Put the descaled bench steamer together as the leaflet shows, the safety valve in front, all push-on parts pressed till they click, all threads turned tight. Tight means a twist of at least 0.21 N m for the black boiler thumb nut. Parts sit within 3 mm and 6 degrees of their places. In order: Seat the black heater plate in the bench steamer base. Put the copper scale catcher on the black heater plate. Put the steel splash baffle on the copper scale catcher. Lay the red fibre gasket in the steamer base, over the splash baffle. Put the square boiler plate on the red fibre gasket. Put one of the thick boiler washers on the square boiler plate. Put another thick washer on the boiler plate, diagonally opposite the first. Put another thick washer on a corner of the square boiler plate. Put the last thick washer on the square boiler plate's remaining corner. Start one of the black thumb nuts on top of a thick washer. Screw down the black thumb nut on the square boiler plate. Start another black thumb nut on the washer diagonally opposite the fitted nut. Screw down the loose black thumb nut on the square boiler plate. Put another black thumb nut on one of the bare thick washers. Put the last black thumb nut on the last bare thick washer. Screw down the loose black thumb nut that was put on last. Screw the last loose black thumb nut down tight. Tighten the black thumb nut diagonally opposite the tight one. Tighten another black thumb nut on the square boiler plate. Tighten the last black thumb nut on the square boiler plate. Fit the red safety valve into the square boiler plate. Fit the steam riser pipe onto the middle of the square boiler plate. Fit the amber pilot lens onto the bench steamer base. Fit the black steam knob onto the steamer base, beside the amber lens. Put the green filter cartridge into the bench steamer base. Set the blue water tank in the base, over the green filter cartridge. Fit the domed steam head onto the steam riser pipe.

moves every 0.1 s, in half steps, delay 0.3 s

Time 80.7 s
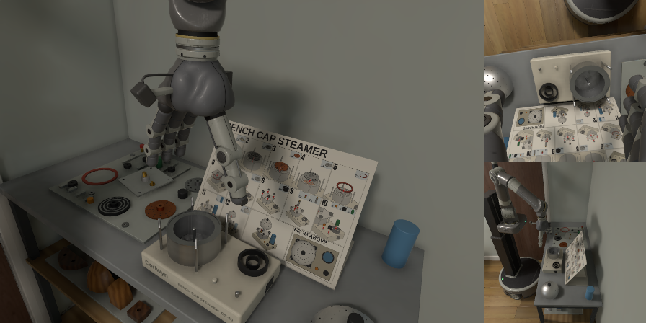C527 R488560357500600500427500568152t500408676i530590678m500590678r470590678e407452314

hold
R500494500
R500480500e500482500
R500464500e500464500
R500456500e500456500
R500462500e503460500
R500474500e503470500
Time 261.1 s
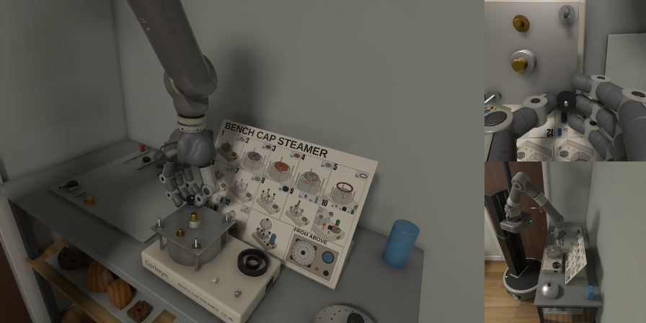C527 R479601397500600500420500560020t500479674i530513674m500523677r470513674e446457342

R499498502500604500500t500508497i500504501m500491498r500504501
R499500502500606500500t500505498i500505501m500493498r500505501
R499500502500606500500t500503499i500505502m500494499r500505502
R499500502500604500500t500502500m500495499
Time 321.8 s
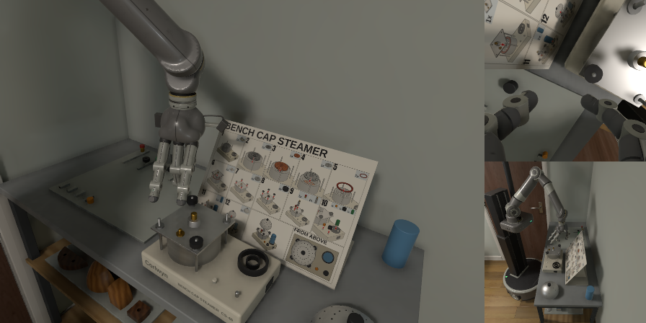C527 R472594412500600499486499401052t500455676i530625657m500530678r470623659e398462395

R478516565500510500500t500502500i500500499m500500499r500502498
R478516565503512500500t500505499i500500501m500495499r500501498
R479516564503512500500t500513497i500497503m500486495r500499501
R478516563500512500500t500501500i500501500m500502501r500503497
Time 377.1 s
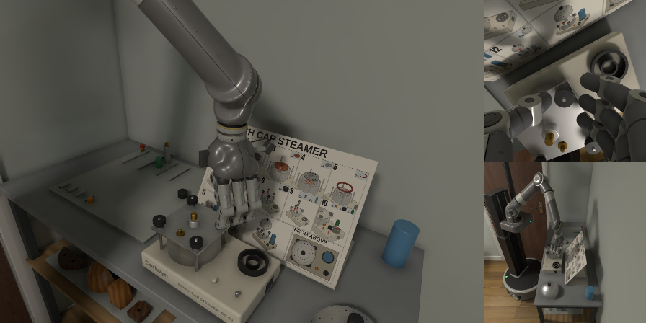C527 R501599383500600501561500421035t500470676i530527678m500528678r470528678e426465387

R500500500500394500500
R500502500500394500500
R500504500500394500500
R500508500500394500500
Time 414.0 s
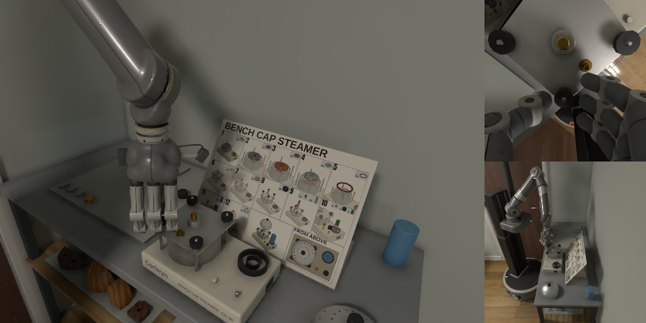C527 R465599376500600500535500406035t500470676i530528678m500529678r470528678e398459391

R500498500501392498500
R500500500500392500500
R500500500500392500500
R500500500500392500500
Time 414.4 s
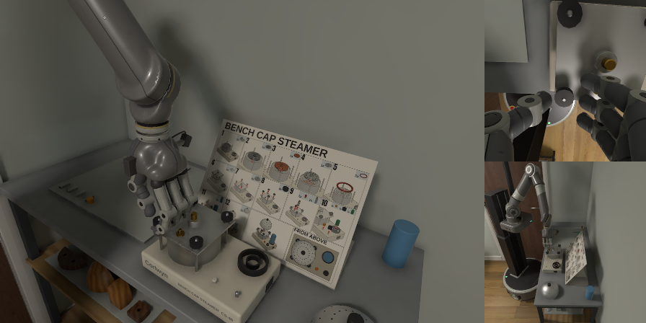C527 R465598376500600501593500464035t500470676i530528678m500529678r470528678e404451379

R499498502500392500500
R499498502500392500500e518490468
R500500500500392500500
R500500500500392500500
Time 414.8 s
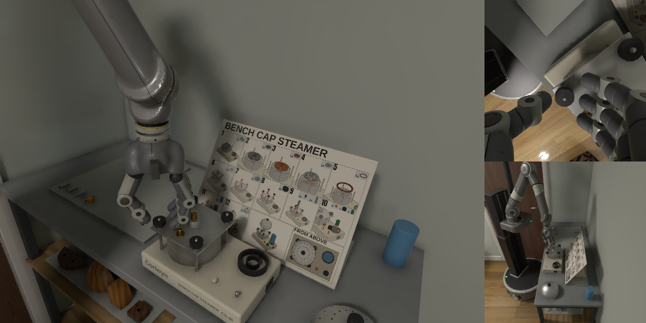C527 R465598376500600500589500545035t500470676i530528678m500529678r470528678e410447370

R500500500500392500500
R500500500500392500500
R498500499500392500500
R498498499500392500500e512496476
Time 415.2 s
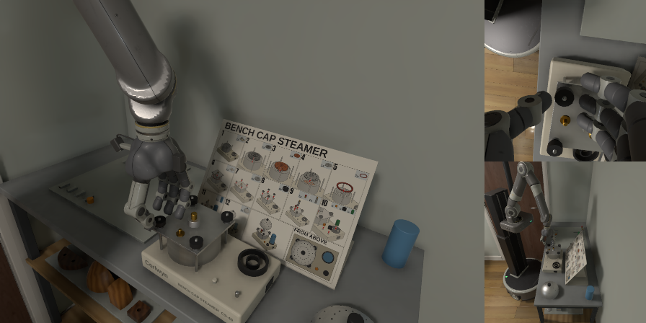C527 R465598376500600500526500596035t500470676i530528678m500529678r470528678e414445363

R498500499500392500500
R499506502500392500500
R500510500500392500500
R501514498500392500500
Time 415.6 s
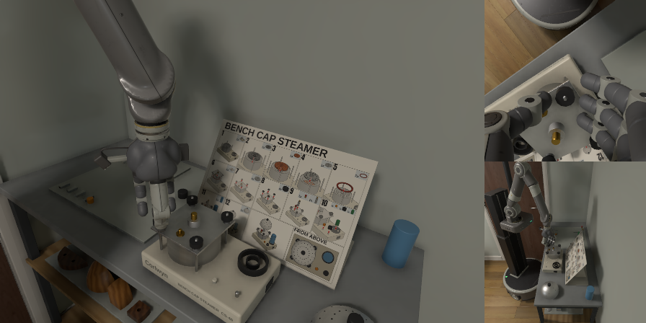C527 R464598376500600500446500584035t500470676i530528678m500529678r470528678e418444357

R498512499500418500500
R500506500502462501500
R500500500
R500498500500500500500
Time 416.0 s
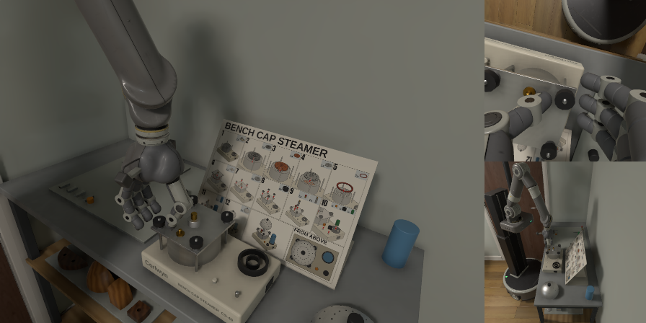C527 R464601376500600500403500524035t500470676i530528678m500529678r470528678e423445353

hold
hold
Rt500505500i500495500m500495500r500496500
hold
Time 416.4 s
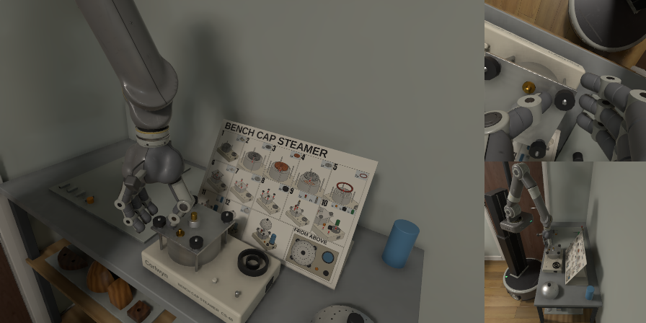C527 R464601376499600500402499520035t500470676i530528678m500529678r470528678e423445352

Rt500505500m500495500r500496500
Rt500504500i500496500m500495500r500496500
Rt500503499i500499500m500499499r500499500
Rt500509497i500497499m500496498r500497499
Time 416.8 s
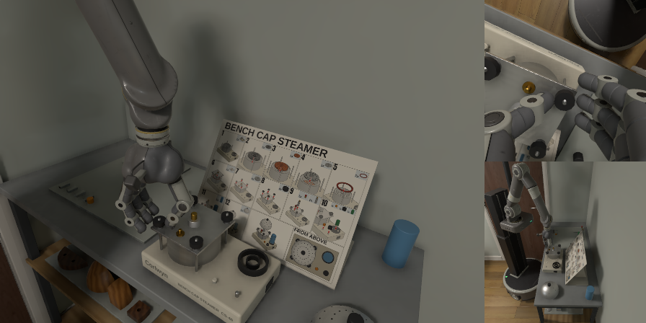C527 R464601376499600500402499520027t500474676i530523678m500524678r470524678e423445352

Rt500515494i500494498m500493497r500495498
Rt500516494i500494498m500492498r500494498
R498500499500524500500t500515494i500495498e491500511
R498500499500568500500t500515494i500496499m500489497r500496499
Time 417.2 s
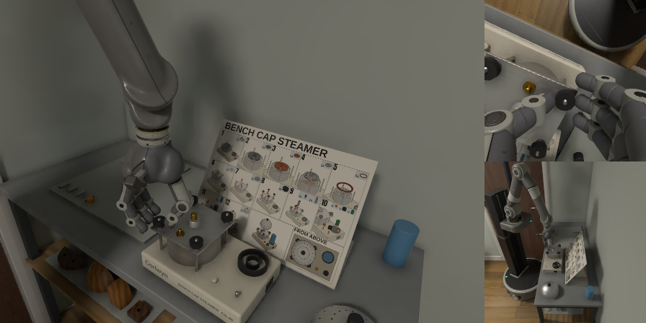C527 R465601376500600500402500520022t500477675i530520677m500522677r470521677e423445352

R498500499500600500500t500513496
R498500499500610500500t500512496i500499500m500489497r500499500
R498500499500610500500t500510497i500501501m500490498
R497500500498610499500t500507497i500502501m500492498r500502501e478502534
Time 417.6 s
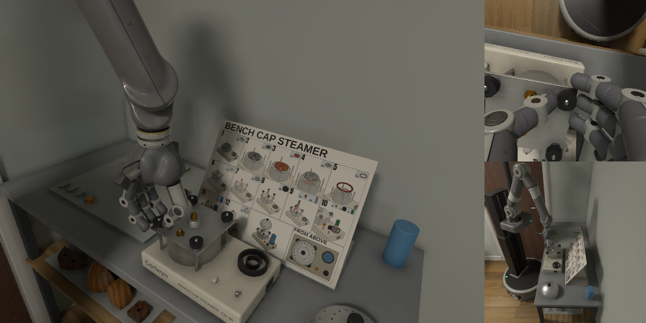C527 R465601376500600501420499560021t500479675i530514675m500523678r470516675e421445355

R497500500498608499500t500505498i500503501m500493498r500503501
R499500502500608500500t500504499i500503501m500494498r500503501
R499500502500608500500t500503499i500503501r500503501
R499502502500608500500m500493499e477510538
